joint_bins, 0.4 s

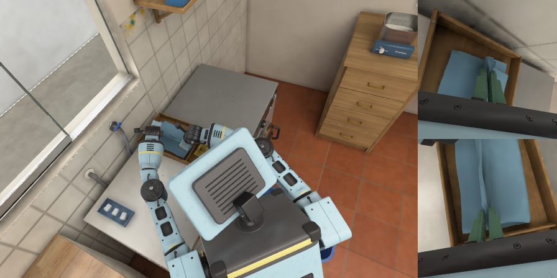R joints 129 -6 -95 49 -97 60 15, 707 103 923, 49 27 -83, 66 -74 15, 7. L joints 125 12 -92 30 79 -51 -106, 850 223 922, 67 -2 -74, 58 -62 53, 5. Torso joints 325. Base. Camera -86 140 2023, 56 -13 -82, -35 -93 -10

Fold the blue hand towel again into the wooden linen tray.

125 121 127 124 129 132 133 14 126 127 131 120 134 115 112 0 128 128 128 128
